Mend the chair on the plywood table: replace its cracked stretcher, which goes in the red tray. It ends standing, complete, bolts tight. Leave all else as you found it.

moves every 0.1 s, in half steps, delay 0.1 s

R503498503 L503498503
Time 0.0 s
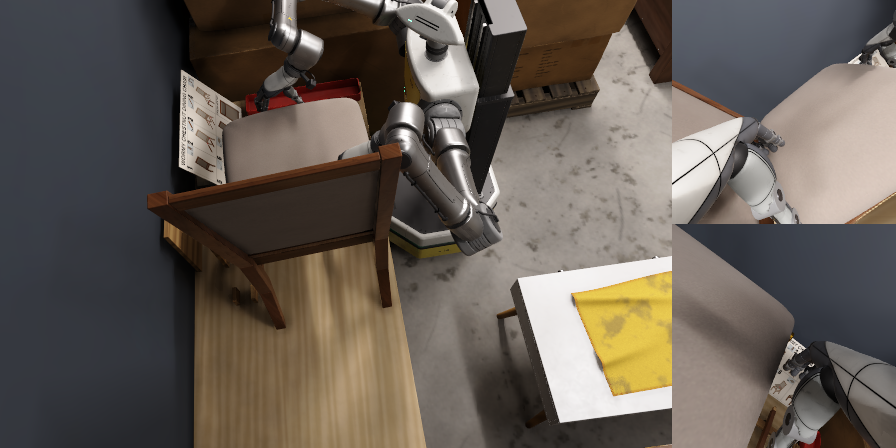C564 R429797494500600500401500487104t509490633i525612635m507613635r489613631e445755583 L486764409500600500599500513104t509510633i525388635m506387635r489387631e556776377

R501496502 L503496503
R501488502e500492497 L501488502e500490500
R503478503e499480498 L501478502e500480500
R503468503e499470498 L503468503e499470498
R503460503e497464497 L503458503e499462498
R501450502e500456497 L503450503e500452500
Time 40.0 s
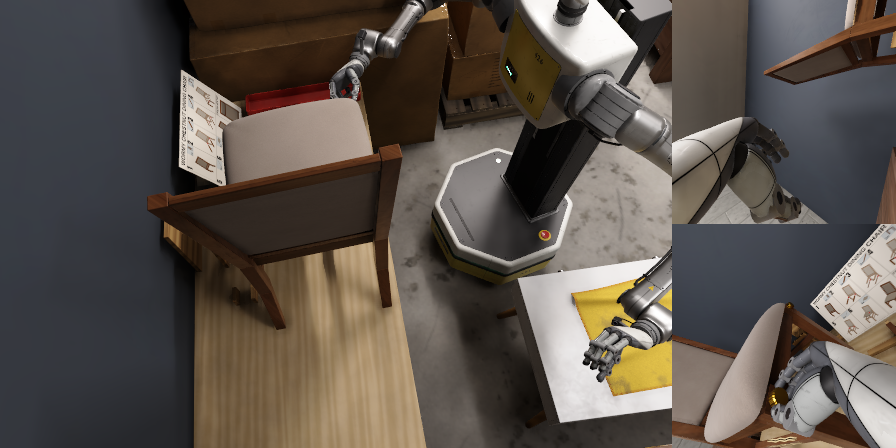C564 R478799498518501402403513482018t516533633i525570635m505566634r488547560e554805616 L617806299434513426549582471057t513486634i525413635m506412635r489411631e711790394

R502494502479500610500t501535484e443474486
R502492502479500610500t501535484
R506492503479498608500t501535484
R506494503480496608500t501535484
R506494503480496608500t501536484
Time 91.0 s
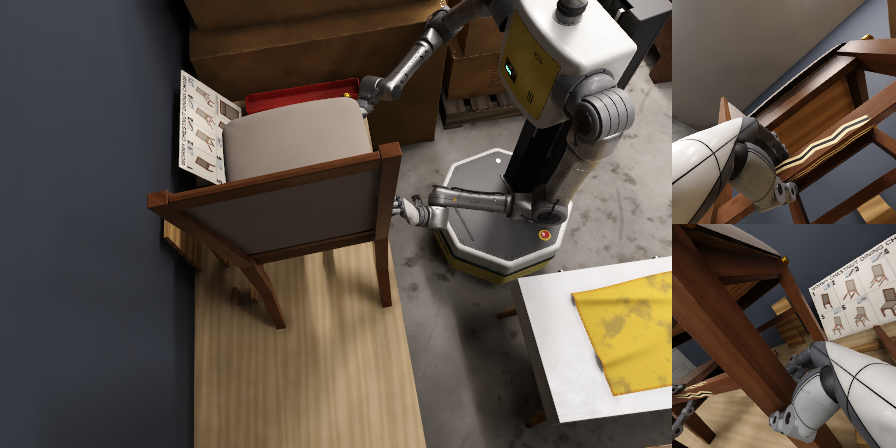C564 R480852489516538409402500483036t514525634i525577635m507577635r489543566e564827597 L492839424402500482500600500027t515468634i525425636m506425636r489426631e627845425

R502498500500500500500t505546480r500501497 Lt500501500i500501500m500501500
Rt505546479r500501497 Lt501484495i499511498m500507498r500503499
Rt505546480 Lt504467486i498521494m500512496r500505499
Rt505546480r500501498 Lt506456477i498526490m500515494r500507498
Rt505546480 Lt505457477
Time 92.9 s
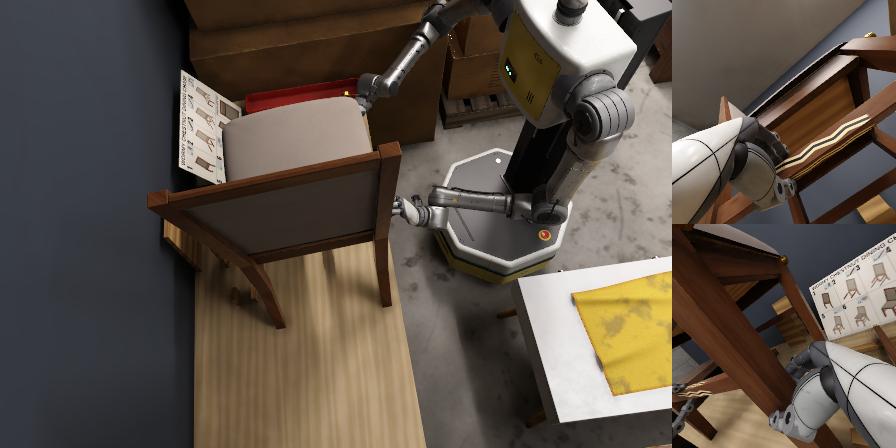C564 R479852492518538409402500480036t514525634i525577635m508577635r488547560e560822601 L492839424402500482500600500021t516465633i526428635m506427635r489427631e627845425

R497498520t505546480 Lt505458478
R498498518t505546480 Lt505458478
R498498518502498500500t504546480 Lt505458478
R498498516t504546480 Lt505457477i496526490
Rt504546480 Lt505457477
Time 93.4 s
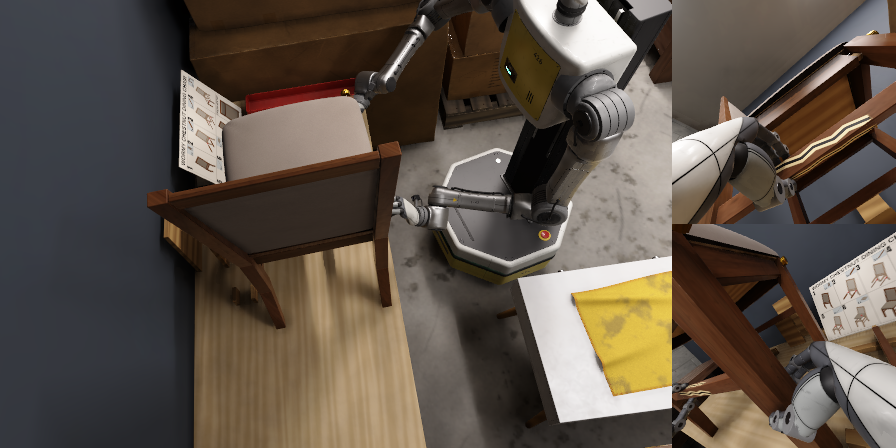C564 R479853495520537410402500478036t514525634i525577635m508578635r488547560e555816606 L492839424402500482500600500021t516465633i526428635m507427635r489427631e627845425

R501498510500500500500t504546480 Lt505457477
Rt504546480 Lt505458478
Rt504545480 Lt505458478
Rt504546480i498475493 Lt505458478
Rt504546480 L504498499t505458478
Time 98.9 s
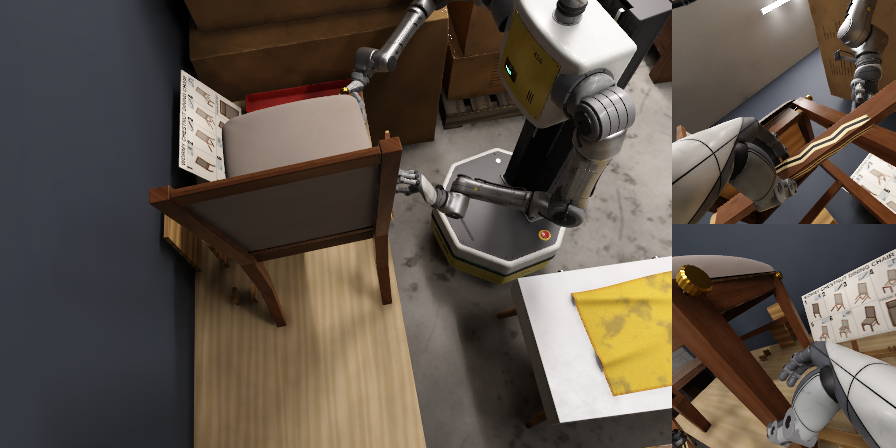C564 R480842510519546413402504480057t513514634i525587635m507588635r489543570e560807617 L508853456400508501507595471021t516465633i524428635m506427635r489427631e639845423

R550492507527508497500 L488536575477510493500t502458478
R556512501527510497500 L488536571479510493500t502458478
R561526498525510497500 L494522544487506494500t502458478
R561530494525508497500 L500506516t502458478
R556532487525506495500 Lt502458478
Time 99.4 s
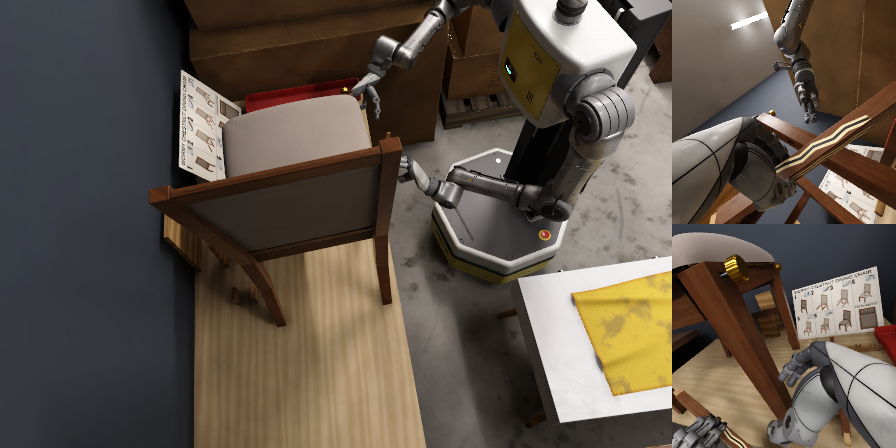C564 R492842513513565425401510491056t513515634i525587635m507587635r489544571e575816615 L505862474401515506510587453021t516465633i524428635m506427635r489427631e633846429

R549530478525506495500 Lt502458478
R535528464525506497500 Lt502458478
R523524449523506497500 L502496498500500500500t502458478
R515522435521506497500 Lt502458478
R511520431520506499500 L502498498t502458478
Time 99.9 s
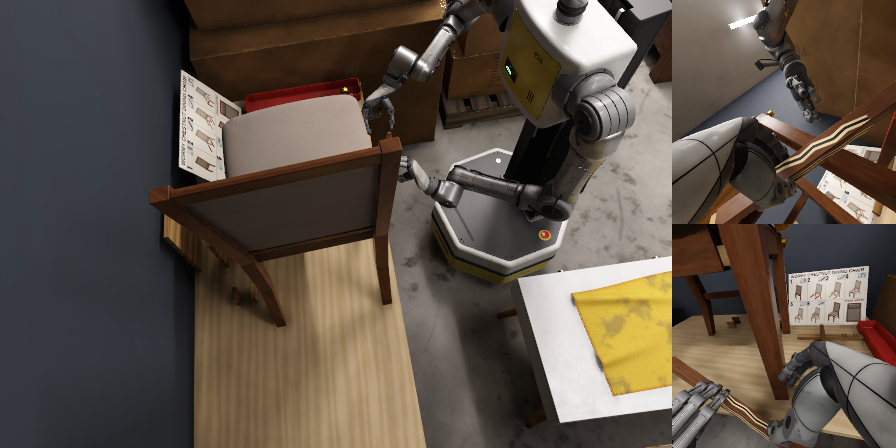C564 R503850507511579439401514500056t513515634i525587635m507587635r489544571e579826604 L505862474401515506511587452021t516465633i524428635m506427635r489427631e633846429

R507518430518506498500 Lt502458478
R507518434518506498500 Lt502458478
R506510458 Lt502458478
R504502482504500499500 Lt502458478
Lt502458478
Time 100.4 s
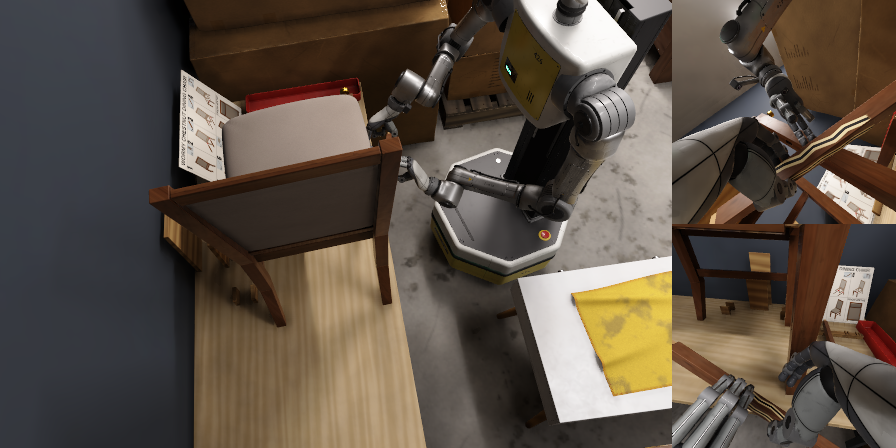C564 R504856492509587451401515507056t513515634i525587635m507587635r489544571e572836585 L505862474401516506511587452021t516465633i524428635m506427635r489427631e634846429

R502498500 Lt502458478
R502502500t500501500i500498500m500499500 Lt502458478
R503514492t501505500i500495500m500495500e500500500 Lt501458478
R506528485 Lt501458478
R506532483i500495500m500495500 Lt501458478
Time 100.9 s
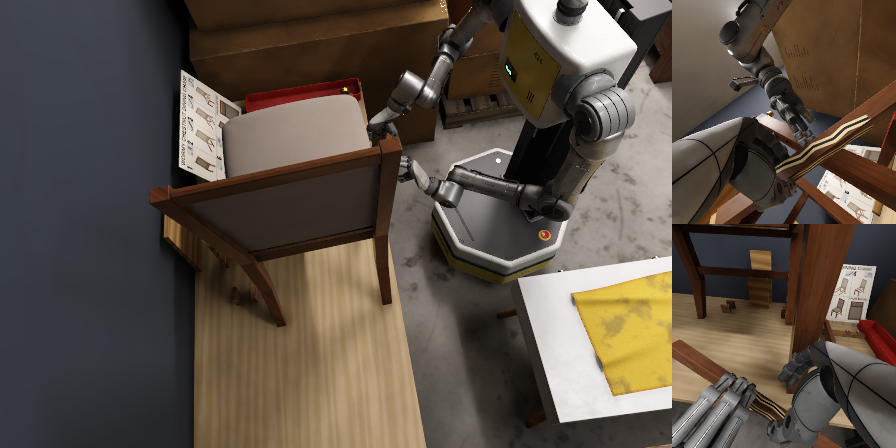C564 R504857491510587452401516507053t513516634i525585635m507586635r489544571e572836584 L505862474401516506511587452021t516465633i524428635m506427635r489427631e634846429

R508532483500498500500t501503500i500496500m500495500 Lt501458478
R506528487t500503500i500496500m500495500 Lt501458478
R506524489t501503500i500496500m500495500 Lt501458478
R506518489t501503500i500496500m500495500 Lt501458478
R505512491t501503500i500496500m500495500 Lt501458478
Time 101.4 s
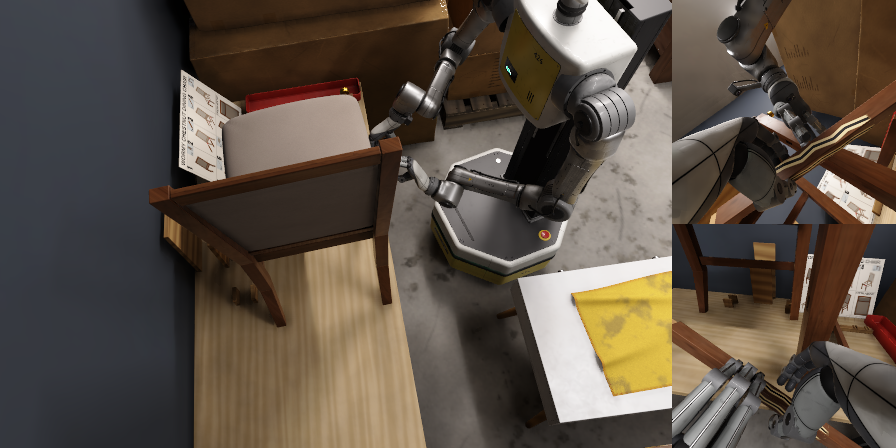C564 R505865487511587452401516506039t514522634i525578635m507577635r489544571e574838582 L505862474401516506511587452021t516465633i524428635m506427635r489427631e634846429

R503504496502500502500t501503500i500496500m500495500 Lt501458478
Rt501503500i500496500m500495500 Lt501458478
Rt501503500i500496500m500495500 Lt501458478
Rt501503500i500496500m500495500 Lt501458478
Rt500503500i500496500m500495500 Lt501458478
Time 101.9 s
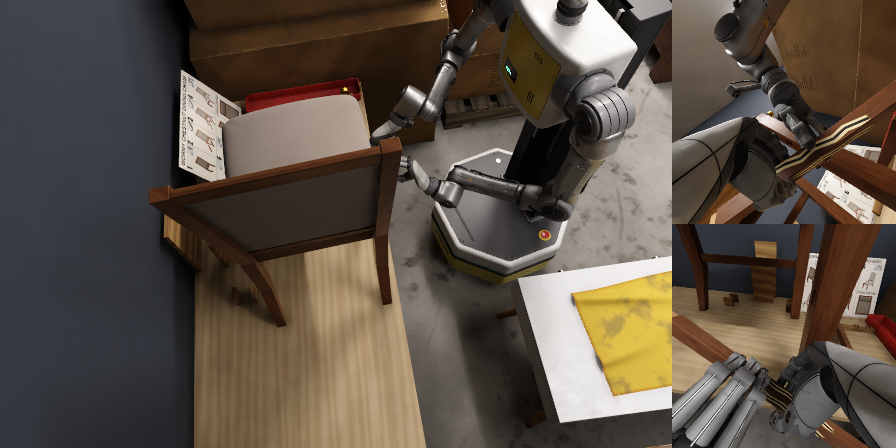C564 R506867486510587453401515506028t515526634i525571635m507569635r489544571e575838581 L505862474401516506511587452021t516465633i524428635m506427635r489427631e634846429

Rt501503500i500496500m500495500 Lt501458478
Rt501503500i500496500m499500500 Lt501458478
Rt501504500i500496500 Lt501458478
R502500498i500496500 Lt501458478
Rt501504501i500501500 Lt501458478
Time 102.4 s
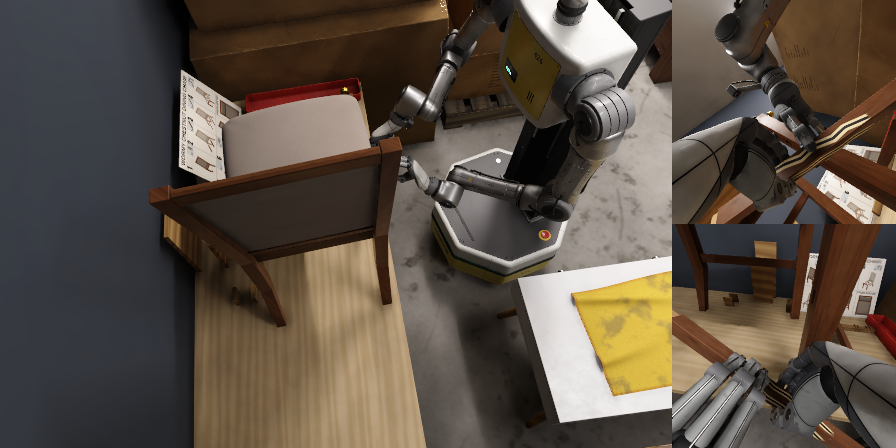C564 R506867486510587452401515506019t515531634i526566635m506567635r489544571e575838581 L505862474401516506511587452021t516465633i524428635m506427635r489427631e634846429

Ri500501500 Lt501458478
Rt501504500 Lt500458478
R502498500t501506500 Lt499467485i498520493m500511496r500505499
Rt501508498i499495499m500496499 Lt499488496i499507498m500504499r500502500
Rt502520493i498489496m500490496r500500498 L500498500t500501500i500499500m500499500r500499500
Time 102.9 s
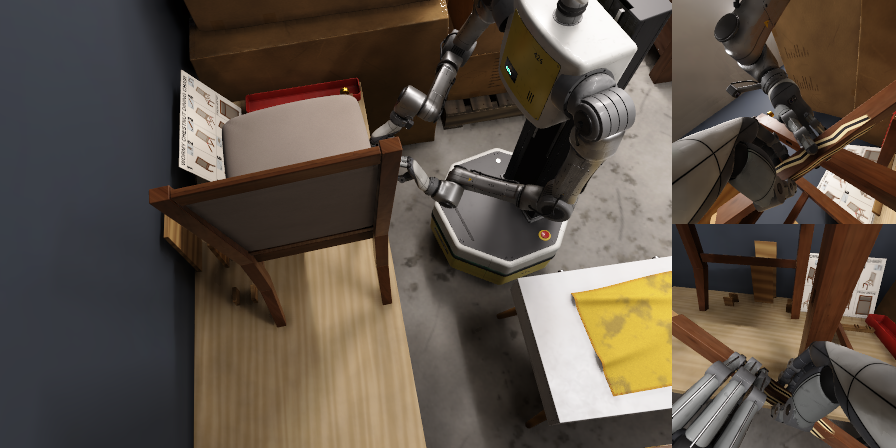C564 R506867486510587452401515506016t516535635i526567636m506567635r489544571e575838580 L505862474401516506511587452022t516465633i524428635m506427635r489427631e634846429

Rt503531486i497482493m500484492r500500497
Rt504533485i497481493m499483492r500500497 Li500499500m500499500r500499500
Rt504533485m499483492r500500497 Lt500500499i500499500m500499500r500499500
Rt504533485r500500497 Lt500502500i500497500m500497500r500497500
Rt503533485r500500497 Lt499508500i500493500m500494500r500493500
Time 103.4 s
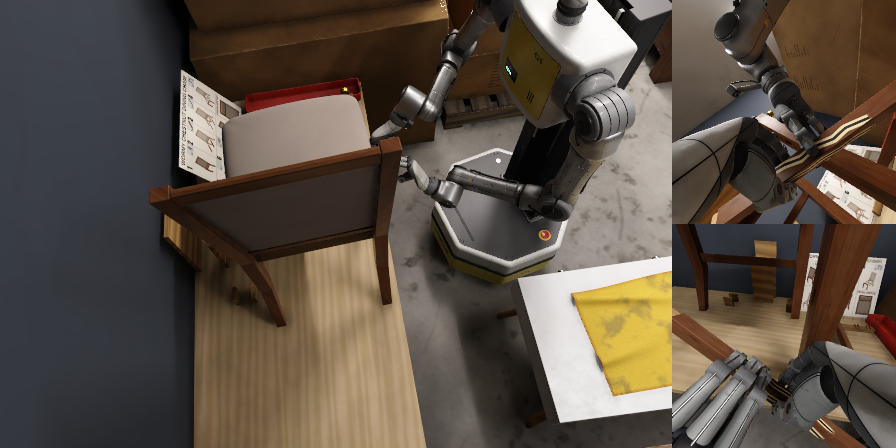C564 R506867486510587452401515506012t516538634i525566636m506566635r489544567e575838580 L505862474401516506511587452027t516468634i524425635m507425635r489425631e633846429

Rt503533485r500501497 Lt498513500i500491500m500491500r500490500
Rt503533485r500501497 Lt498513500i500490500m500490500r500489500
Rt503533485r500501497 Lt498511500i500490500m500490500r500490500
Rt503533485 Li500494500m500494500r500494500
Rt503533485r500501498 Li500498500m500498500r500498500
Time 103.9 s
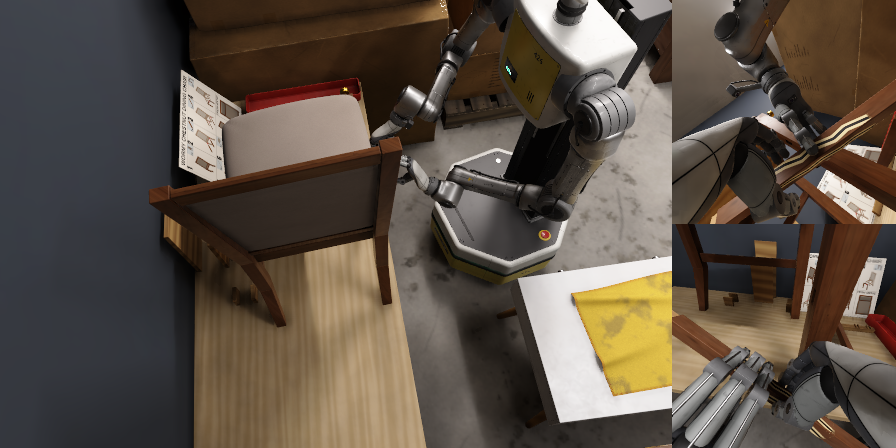C564 R506867486510587452401515506012t516538634i525566636m507566635r489545562e575838580 L505862474401516506511587452054t513483634i524413635m507413635r489412631e633846429

Rt503533485 Li500502500m500502500r500501500
Rt503533485r500502499 Lr500502500
Rt503533485
Rt503533485 L506498499
Rt503533485 L529494498
R503496506t503533485 L551492495500502502500
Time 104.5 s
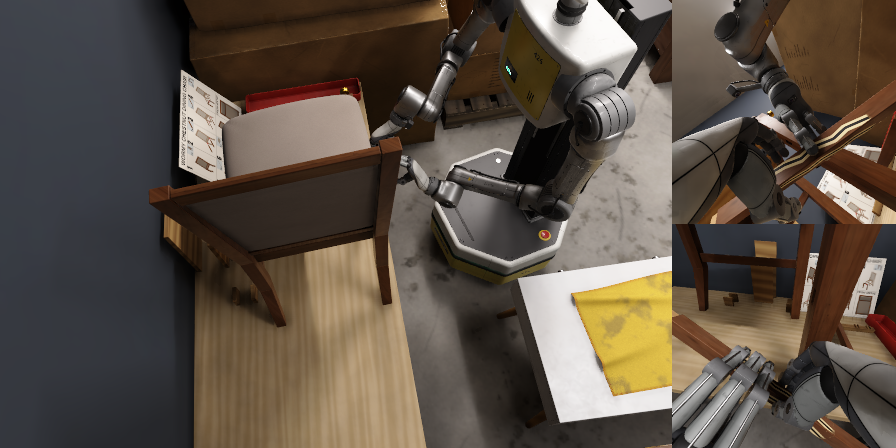C564 R506867486510587452401515506012t516538634i525566636m507566635r489547560e575838580 L505862474401516506511587452058t513486634i524412635m507412635r489411631e634846429

R506494543502504500500t503533485 L560494492501506508500
R509492584502510498500t503533485e528478562 L552500489502508516500e510496455
R510492606504512499500t503533485e538468578 L540506487505512525500
R510490608504512501500t503533485e542464578 L528510484505516527500
R510490608504512501500t503533485 L516508488504512519500
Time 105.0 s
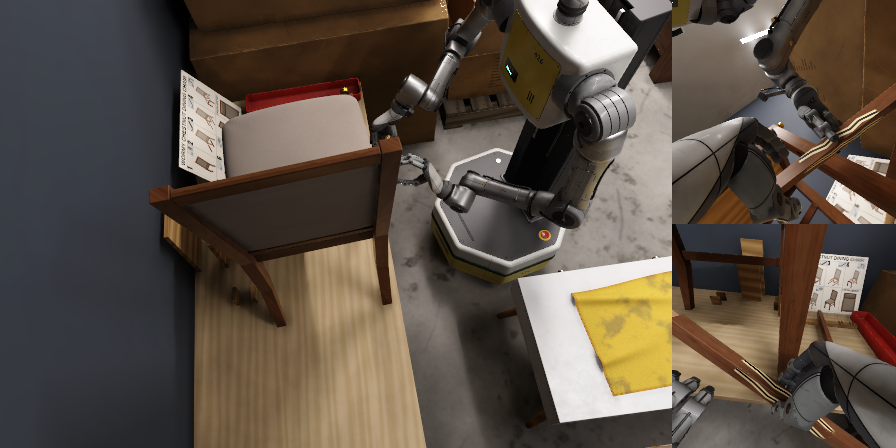C564 R507866501508588453402515512012t516538634i525566636m507566635r489547560e580834591 L518861472401506512500589453058t513486634i524412635m507412635r489411631e639845421

R512490607504512499500t503533485
R512490607506512499500t503533485
R512492609506512499500t503533485 L500498500500500502500
R512492609504512499500t503533485e546442567
R510492606504512501500t503533485e544440562
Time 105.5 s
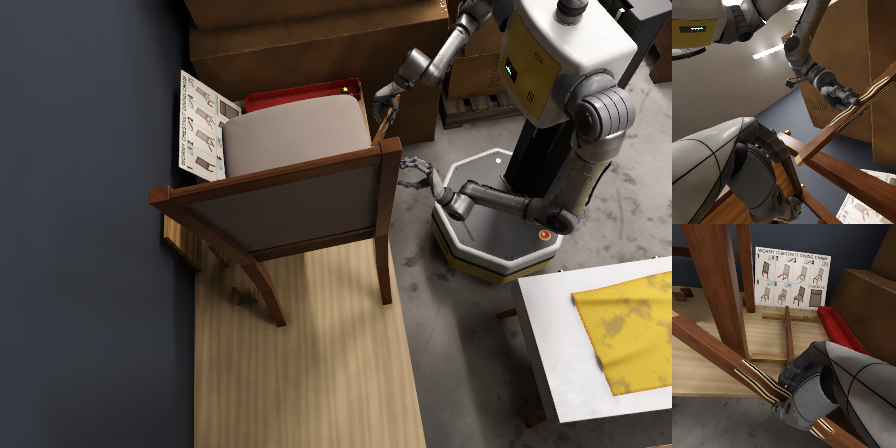C564 R509864529504590456404515523012t516538634i525566636m507566635r489547560e593823610 L519862471401497517490589455058t513486634i524412635m507412635r489411631e635844417

R507490602506512501500t503533485e542444552
R501492597506514499500t503533485e535450541
R492494590508516499500t503533485e522462529
R481496580508520499500t503533485e510478517
R467498568510522499500t503533485e493494505
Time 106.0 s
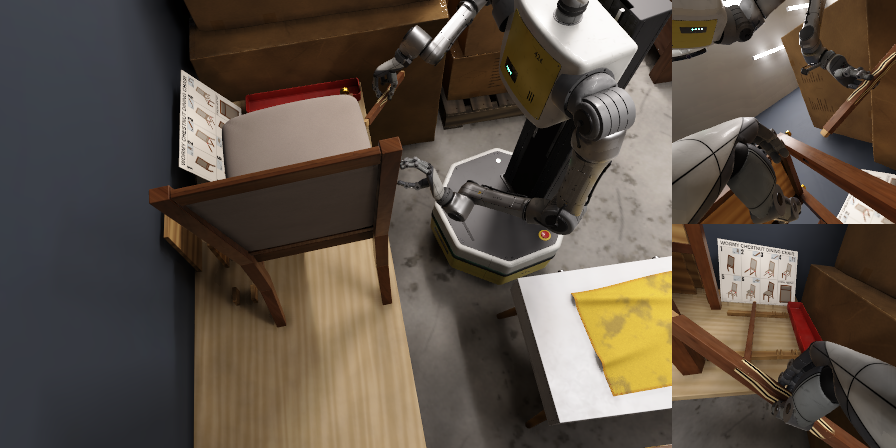C564 R509863556500591460407515534012t516538634i525566636m507566635r489547560e603809623 L519862471401497517489589455058t513486634i524412635m507412635r489411631e635844417

R456500559510524499500t503533485e476508495
R443502547512528500500t503533485e460524485
R433506535512530498500t502533485e443536474
R420508526514534498500t502533485e424544462
R411508516516536498500t502533485e410548452
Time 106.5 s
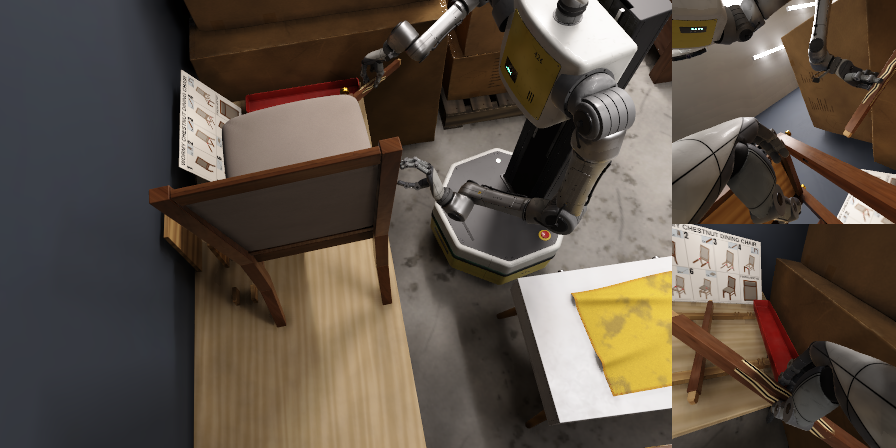C564 R496864571493595468418512556012t516538634i525566636m507566635r489547560e596812621 L519862471401497517489589455058t513486634i524412635m507412635r489411631e635844417

R406508512516536498500t502533485e401546442
R404508511516536498500t502533485e397540438
R404508509516536500500t502533485e396532436
R404508509516536500500t502533485i498482493
R404508509516536500500t502533485
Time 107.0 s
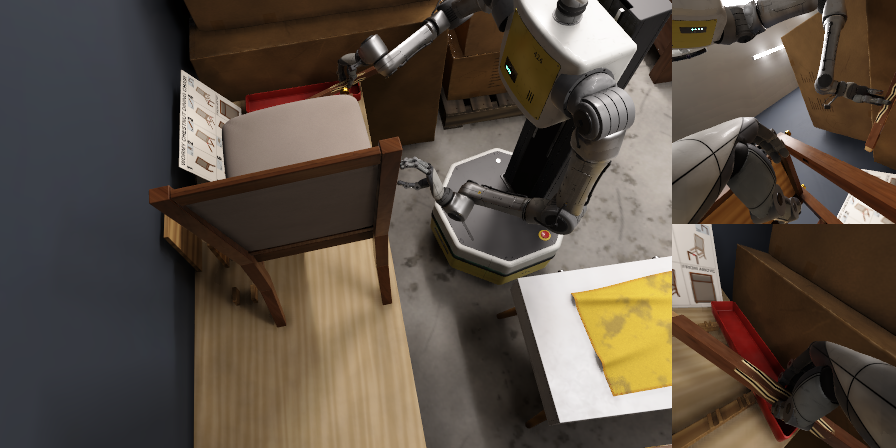C564 R471868576487598484440505580012t516538634i525566636m507566635r489547560e571822607 L519862471401497517490589455058t513486634i524412635m507412635r489411631e635844417

R404508509514536498500t502533485
R402508509514536498500t502533485i496483494
R402508509516536500500t502533485e386484418
R402508507516536500500t502533485e385470412
R406506510516534500500t502533485i497483493e384460404
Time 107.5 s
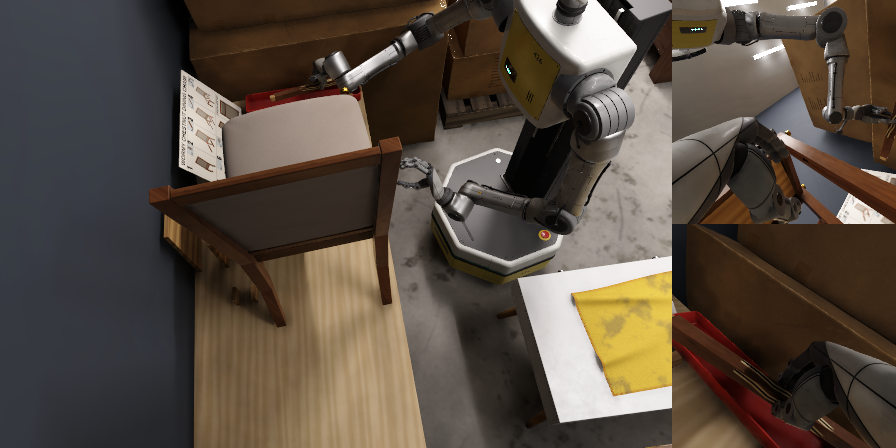C564 R446871580487599501469495595012t516538634i526566636m507566635r489547560e544823587 L519862471401497517490589455058t513486634i524412635m507412635r489411631e635844417

R423510506514528500500t502533485e402460406
R443516503510520501500t502533485
R472524500506512501500t502533485
R490530499t502533485
R500534498t502533485
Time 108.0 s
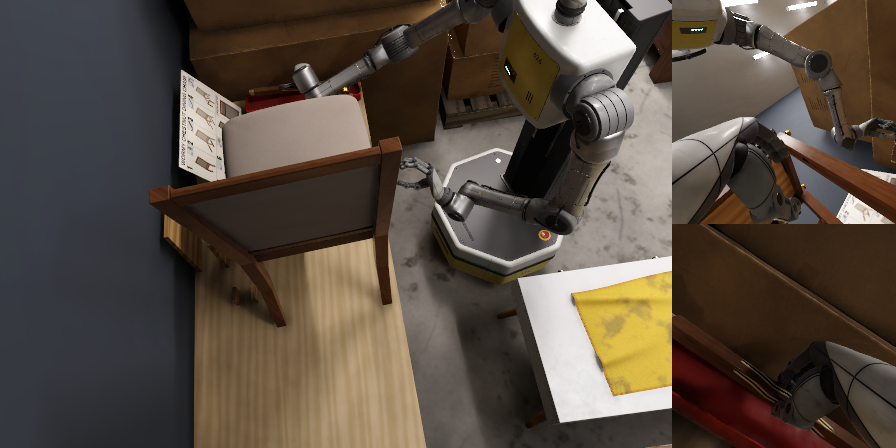C564 R428877583490599512491487599012t516537634i526565636m507566635r489547560e522814566 L519862471401497517490589455058t513486634i524412635m507412635r489411631e635844417

R501534496t502533485
R503536496t502533485
R502534498t502533485
R502518498t502533485
R503502496t502533485
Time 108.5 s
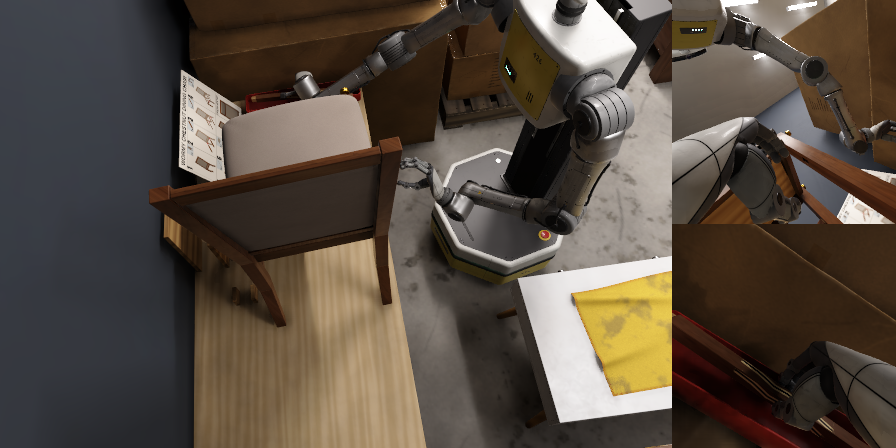C564 R428887583490599513491486599012t516537634i526565636m507566635r489547560e520814559 L519862471401497517490589455058t513486634i524412635m507412635r489411631e635844417

Rt502533485
Rt502533485
Rt502533485
Rt502533485
Rt502533485
Rt502533485
Rt502533485
Rt502533485
Rt502533485
Rt502533485
R502496498t501517494i499491497m499491496
Rt500501500i500499500m500499500
Rt500499500i500501500m500501500
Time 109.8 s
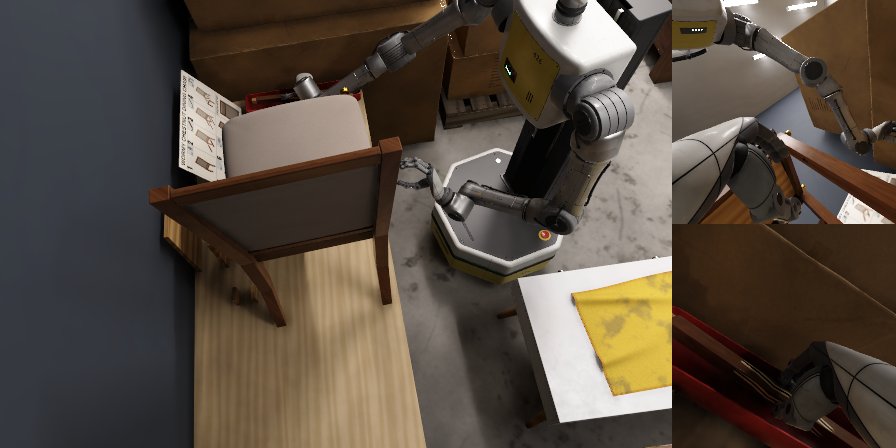C564 R428888583490599513491486599013t516537634i526565636m507566635r489547560e520814559 L519862471401497517489589455058t513486634i524412635m507412635r489411631e635844417

hold
Rt500501500i500501500m500501500
Rt500500499i500501500m500501500
Rt499496499i500505500m500505500
Rt499491499i500508500m500510500r500498505
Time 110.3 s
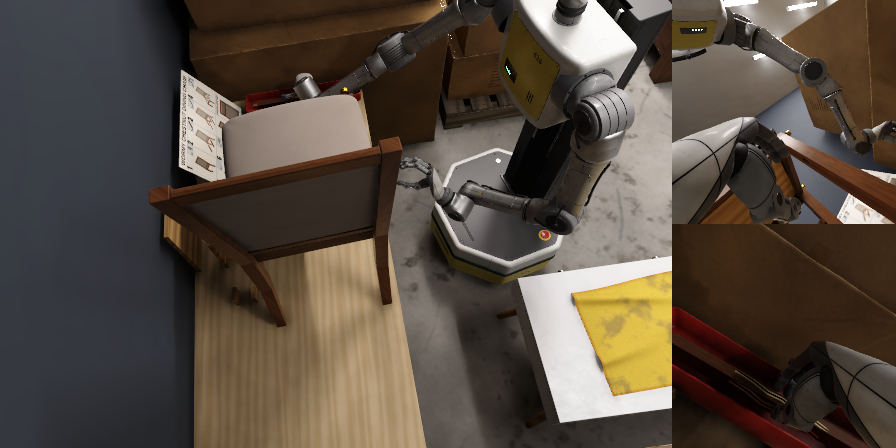C564 R428888583490599513491486599017t516534635i526567636m507568635r489547560e520814558 L519862471401497517489589455058t513486634i524412635m507412635r489411631e635844417

Rt498489500i500510500m499515500
Rt498486500i500510500m499520500r500499506
Rt497484501i500506500m499522501r500499506
Rt497485500m500519501
Rt497484501m500517502r500499504
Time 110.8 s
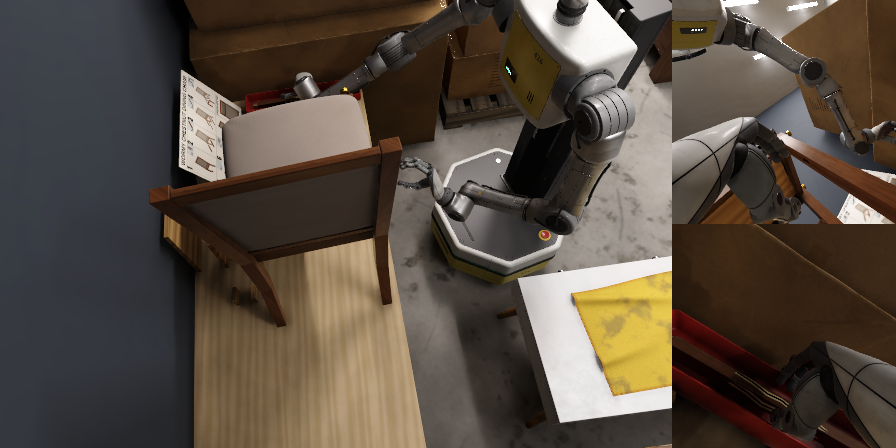C564 R428887583489599513491486599034t515529633i526580636m506578632r489545569e520814558 L519862471401497517489589455058t513486634i524412635m507412635r489411631e635844417

Rt497482501m500517503r500499502
Rt497481501m500518504
Rt497480501
Rt497480501m500518504
Rt496479500m501518504
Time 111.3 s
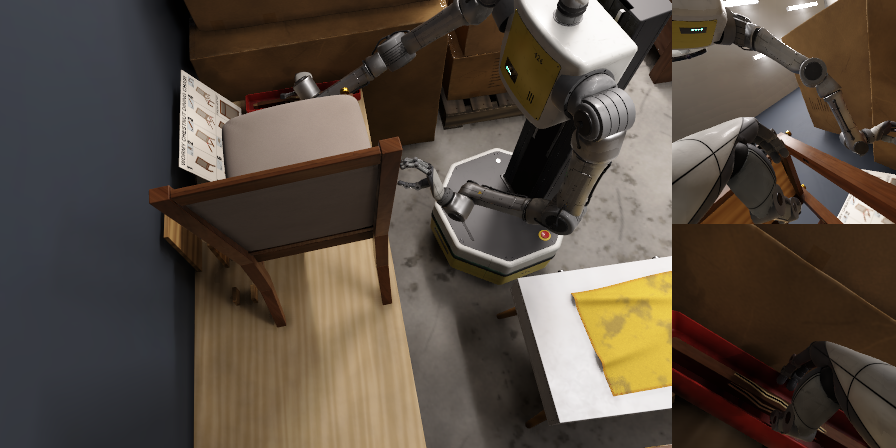C564 R428886583489598514491485598037t515527633i526580636m506580633r489543571e519813558 L519862471401497517489589455058t513486634i524412635m507412635r489411631e635844417

R504500499t496478500m501519504
R504482499t496477500
R504466499t496477500m501518503
R504456499t498487501m500509502
R505452491498498500500t499499500i499498499m500501500
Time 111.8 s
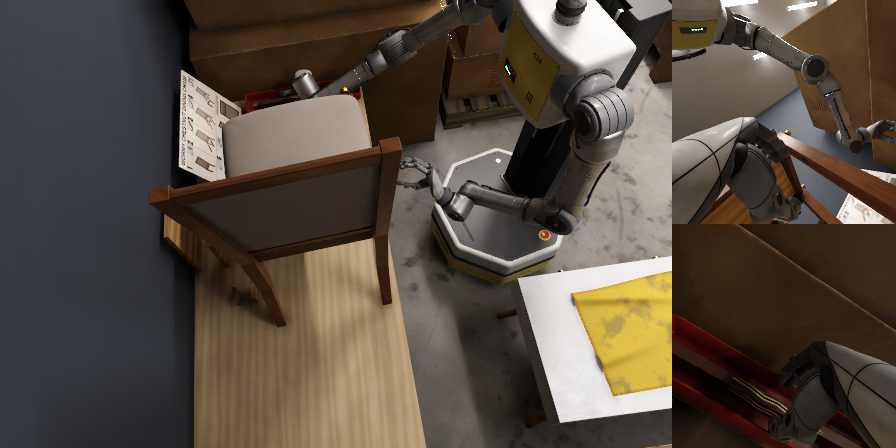C564 R428882583490599513491486599049t513518634i526581636m507585636r489543571e521814562 L519862471401497517490589455058t513486634i524412635m507412635r489411631e635844417

R506460471494498499500t502520497i499492498m499484496r500500498
R505476444486500496500t503535493i498486497m499478494r500500497
R507490416479500493500t500499501i500503501m500500499r500500501e491498475
R508498398473498492500t498490503m501505502r500500502
R508498394471498492500t497485503
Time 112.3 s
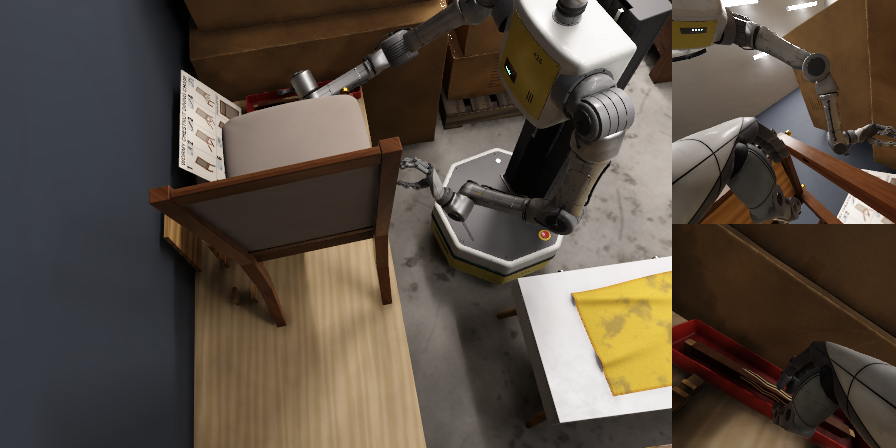C564 R429876569492600501490498599030t515530633i525575635m506578634r489543570e522815563 L519862471401497517489589455058t513486634i524412635m507412635r489411631e635844417

R510500392471500490500
R510500392473500490500
R510502392473498492500
R508500394471498492500
R509500416477500493500
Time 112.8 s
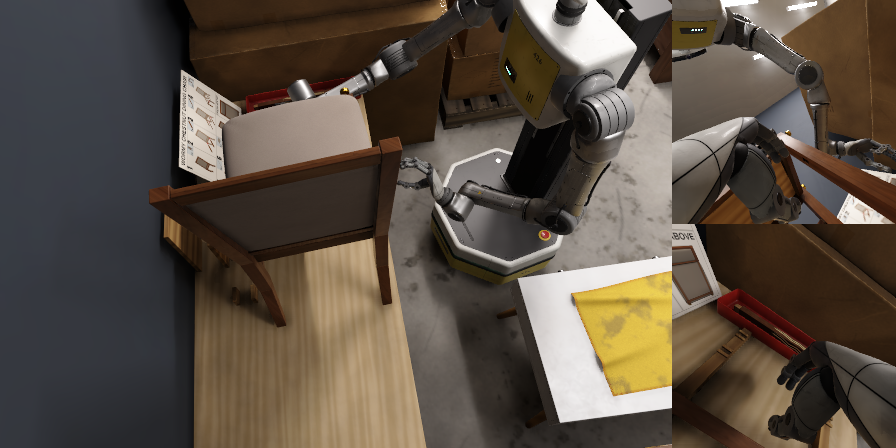C564 R432877540500597476489524597044t514521634i525580636m507581635r489543572e521816551 L519862471401497517489589455058t513486634i524412635m507412635r489411631e635844417

R506496458488500496500
R503496490
hold
hold
hold
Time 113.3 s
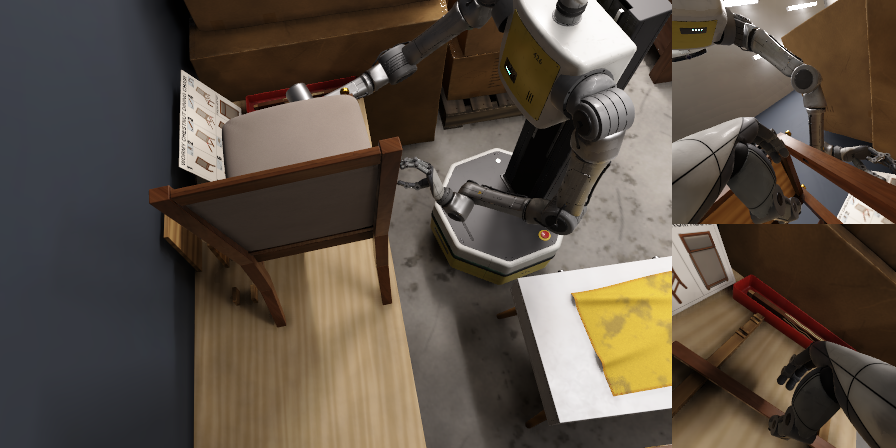C564 R432877532502595468490532594044t514521634i525580636m507581635r489543572e520815546 L519862471401497517489589455058t513486634i524412635m507412635r489411631e635844417

R503518492t500502500i500497500m500498500
R506538487500498500500t501506500i500494500m500495500
R508544485i500494500
R508536487i500494500m500495500e498496488
R506528489t501504500i500494500m500495500e497496490
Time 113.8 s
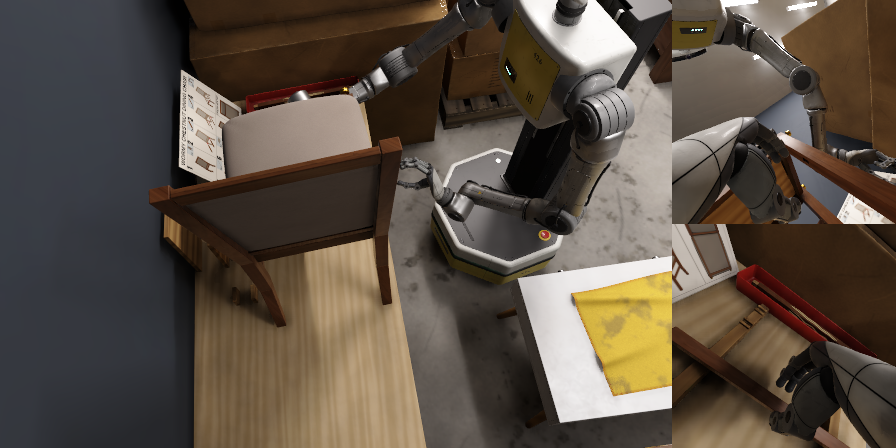C564 R433884529503595468490532594033t515526634i525574636m507577635r489543572e520815543 L519862471401497517489589455058t513486634i524412635m507412635r489411631e635844417

R505520491i500494500m500495500
R503510494t501504500i500494500m500495500
Rt501504500i500494500m500495500
Rt501504500i500499499m500495500
Rt501504500i500500499m500495500
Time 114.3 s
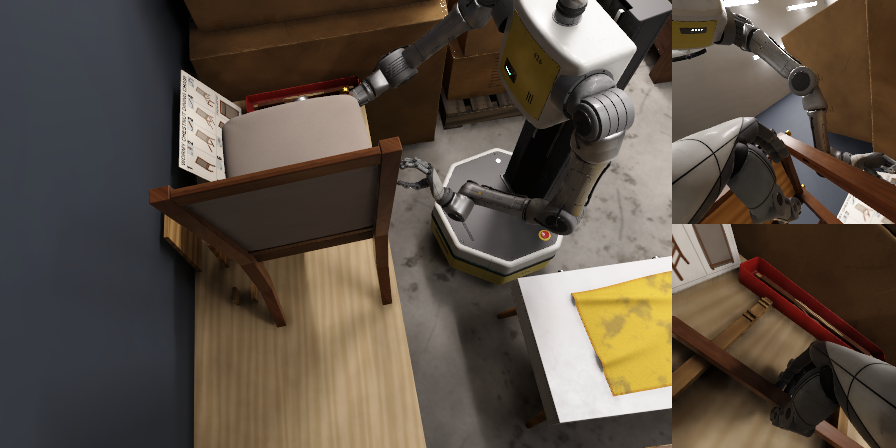C564 R434888528503595469489532594020t515531634i526566636m507569635r489543572e520815541 L519862471401497517489589455058t513486634i524412635m507412635r489411631e635844417

Rt500499500m500495500
R504498501t500501500m500499500
Rt501513496i499494498m499494497r500500498
Rt503527490i498488496m499489494r500500497
Rt504535485i498484494m499484492r500500497
Rt503532487r500500497
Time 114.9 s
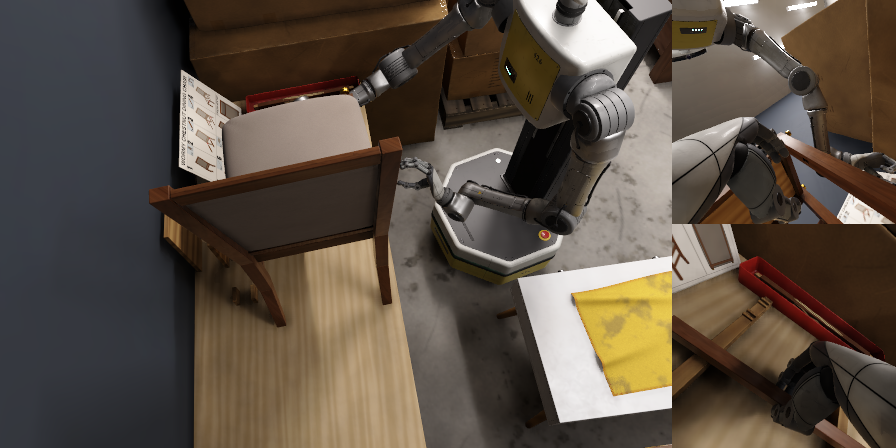C564 R434888528503595469489532594014t516535633i525565634m507565635r489544570e520815542 L519862471401497517489589455058t513486634i524412635m507412635r489411631e635844417

Rt503530487r500500497
Rt503530487m498484492r500500497
R500494500t503530487r500500497
R502476500t503530487r500501497
R502452500t503529488i497484494r500501497
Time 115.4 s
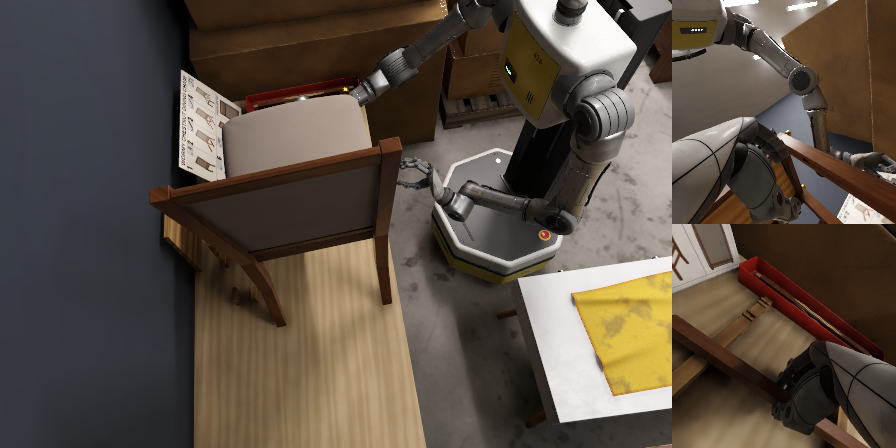C564 R434888528503595469490532594012t516536633i526565635m507565635r489544565e520815542 L519862471401497517489589455058t513486634i524412635m507412635r489411631e635844417

R502440500t503529488r500501497
R506440501498498500500t503529488r500501498
R521448509498492502500t503529488
R542458522497484506500t502529488r500502499
R570470538495476509500t502529488
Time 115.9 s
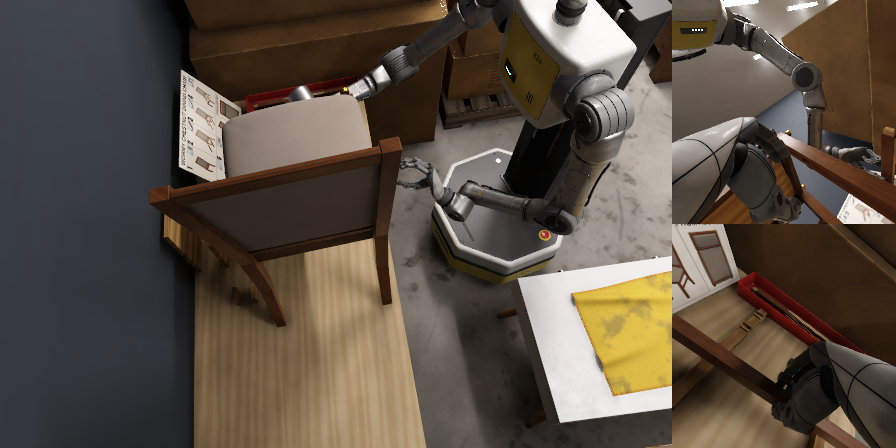C564 R435875528503595468487532594012t516536633i526565635m507565635r489545561e523818547 L519862471401497517489589455058t513486634i524412635m507412635r489411631e635844417

R592478549492468511500t502529488e596558599
R604484554492464511500t502529488e607550609
R604484554492464513500t502529488e609538605
R602486554492464513500t502529488e612526600
R602486552492462513500t502529488e614514596
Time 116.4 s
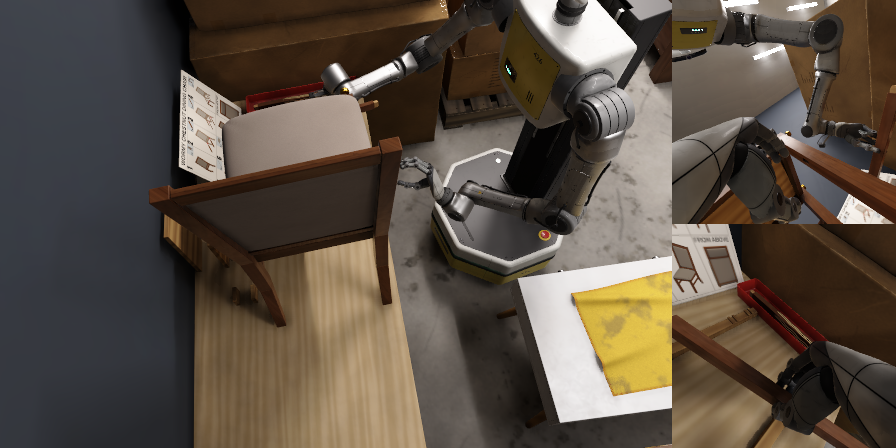C564 R457869540501593464459534585012t516536633i526565635m507565635r489547560e547831572 L519862471402497517489589455058t513486634i524412635m507412635r489411631e635844417

R604486552492462511500t502529488e617502594
R604484554492464511500t502529488e621490593
R604484554492464513500t502529488e625478591
R602484552492464513500t502529488e626468587
R597486543492464513500t502529488e619460576
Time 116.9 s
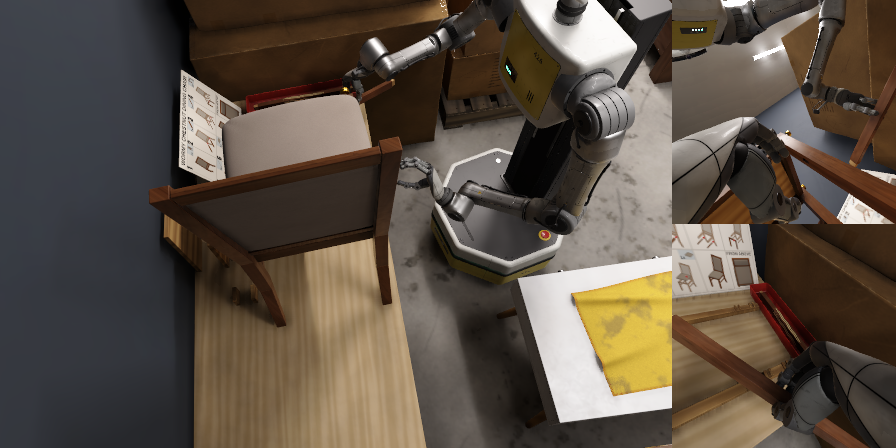C564 R483866554503591459431531565012t516536633i526565635m507565635r489547560e578831596 L519862471402497517489589455058t513486634i524412635m507412635r489411631e635844417

R589486532492466511500t502529488e609454563
R577490512492470511500t502529488e591458544
R563492494495474509500t502529488i496483493
R550494474495476509500t502529488
R536496454495478507500t502529488i497483493
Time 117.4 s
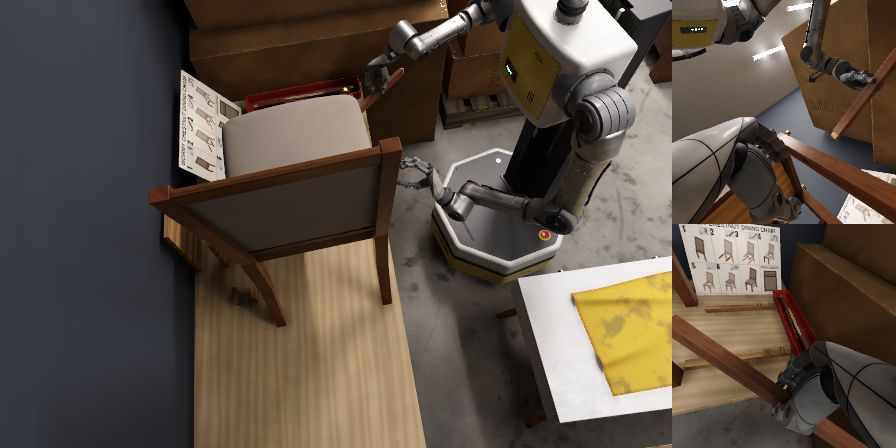C564 R505863560506589455412526541012t516536633i526565635m507565635r489547560e604821610 L519862471401497517489589455058t513486634i524412635m507412635r489411631e635844417

R523500432495482507500t502529488
R511500415497486506500t501529488
R503502400497488504500t501529488
R496504391497488504500t501529488
R493504388496488503500t501529488
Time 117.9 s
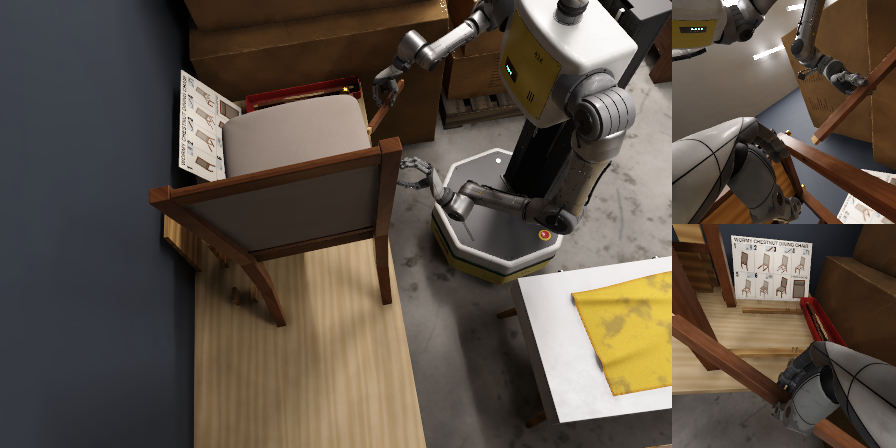C564 R510863542508588454406522526012t516536633i525565635m507565635r489547560e605826604 L519862471401497517489589455058t513486634i524412635m507412635r489411631e635844417

R491502386495488505500t501529488
R493504386497490506500t501529488e456540434
R493504386497490504500t501529488
R493504386497490504500t501528488
R493504386497488504500t501528488
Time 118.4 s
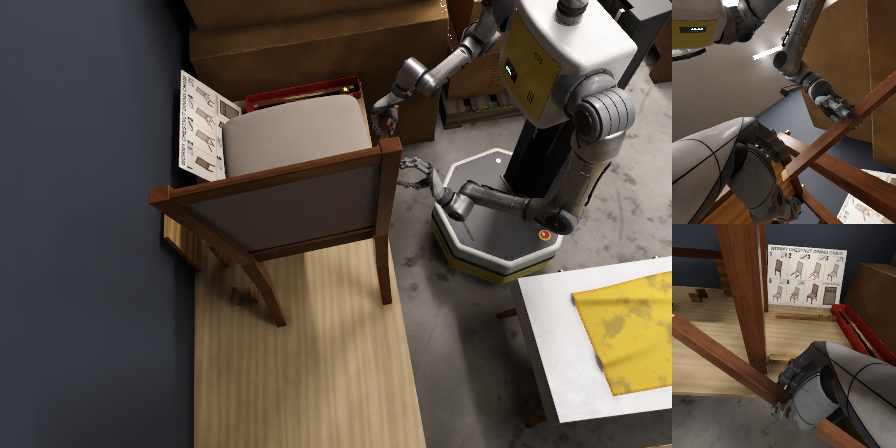C564 R508865512509588452403519516012t516536633i525565635m507565635r489547560e595837587 L519862471401497517489589455058t513486634i524412635m507412635r489411631e635844417

R493504386497488506500t501528488
R492502394497490506500t500528488
R497500433t500528488
R499498476t500528488
Rt500528488
